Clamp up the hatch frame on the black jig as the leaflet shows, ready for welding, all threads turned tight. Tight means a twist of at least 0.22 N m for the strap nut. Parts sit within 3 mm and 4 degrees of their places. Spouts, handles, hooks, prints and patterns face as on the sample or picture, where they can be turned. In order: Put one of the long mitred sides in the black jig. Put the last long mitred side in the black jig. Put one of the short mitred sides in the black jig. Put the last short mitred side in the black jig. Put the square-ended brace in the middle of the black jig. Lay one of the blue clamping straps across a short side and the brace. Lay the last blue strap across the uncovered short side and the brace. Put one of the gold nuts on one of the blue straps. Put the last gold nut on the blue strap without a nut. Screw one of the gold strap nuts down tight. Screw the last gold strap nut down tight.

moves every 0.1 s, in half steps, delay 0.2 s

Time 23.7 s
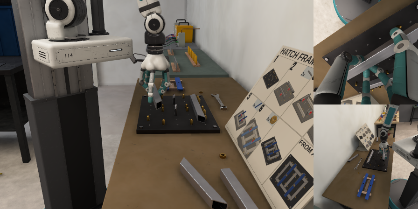C520 R503574490500600499600500509019t500481645i588472645m509514645r492514645l412472645e462418493

hold
hold
R497498500501500501500
R497500503m503475487r497475487
hold
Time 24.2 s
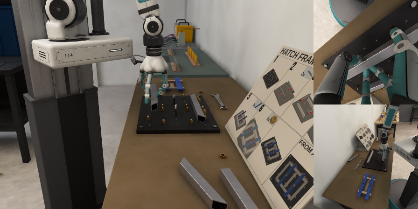C520 R502576492500600500600500503019t500481645i588472645m509514645r492514645l412471645e463419494

hold
Rr496475488
hold
R497498500500502500500t500531476m504475488r495475488
R497510503499504499500
R496522507499506499500
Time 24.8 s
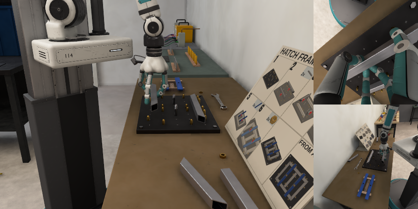C520 R502576492500600500600500503019t500480645i588472645m509514645r492514645l412471645e464419494

R496518507
hold
Rt500532476m505475488r494476488
hold
hold
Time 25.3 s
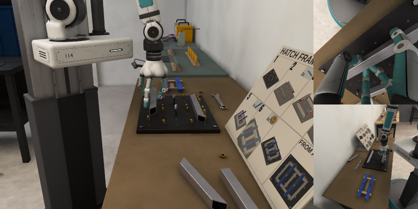C520 R502580493500600500600500499019t500480645i588472645m509514645r491514645l412471645e468421494

R497504500m506475489r493476489
R497514500
R499526499
R499530499
R497524500
